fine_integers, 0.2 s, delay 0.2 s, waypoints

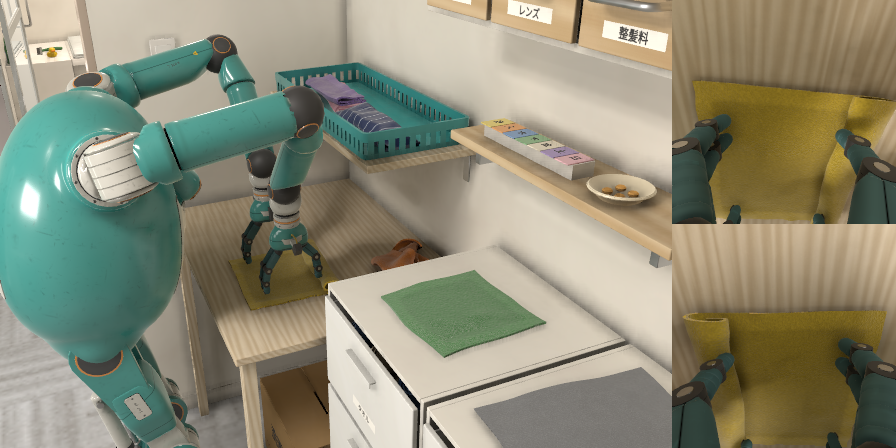R 379 -45 35, 3 2 -100, -100 1 -3, 114, tips 0 -65 146, 12 67 147, -12 66 147. L 380 110 36, 3 -3 -100, 100 0 3, 115, tips 0 67 146, 12 -65 147, -12 -66 147. Base. Camera -68 -1414 868, 34 83 -43, 92 -39 -3
37876,-4452,3461,-21863,22019,-153,11437,0,-6497,14605,1152,6711,14706,-1151,6589,14694,37975,10994,3562,21897,21991,-23,11547,0,6690,14582,1151,-6541,14661,-1152,-6591,14670,0,0,0

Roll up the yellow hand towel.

38748,-4501,4192,-21913,22088,-36,10925,0,-6175,14665,1151,6431,14715,-1152,6320,14753,39197,10961,4270,21941,22033,-132,10612,0,6316,14562,1151,-5946,14719,-1151,-5994,14729,67,16,0
